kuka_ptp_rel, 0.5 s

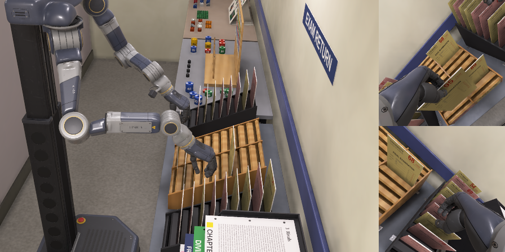R joints 66 44 -80 78 42 -51 2, 555 -325 1021, 0 0 -100, 99 11 0, 15, tips 15 32 125, 21 61 125, 4 62 126, -13 62 122, -28 64 109. L joints 27 27 -83 93 -2 -73 50, 451 7 1014, 0 5 -100, -98 18 1, 0, tips 15 -42 125, 21 -56 126, 4 -54 125, -12 -50 122, -28 -52 109. Torso joints 823. Base. Camera 546 -1626 2014, -3 85 -53, 100 5 3

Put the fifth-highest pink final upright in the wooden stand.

R: PTP_REL {A1 8.37, A2 -1.65, A3 -1.93, A4 -3.70, A5 6.60, A6 4.00, A7 -12.71}
R: GRIP(15.1)
L: PTP_REL {A1 -29.25, A2 9.58, A3 10.68, A4 -14.72, A5 2.73, A6 -4.44, A7 13.10}
L: GRIP(0.2)
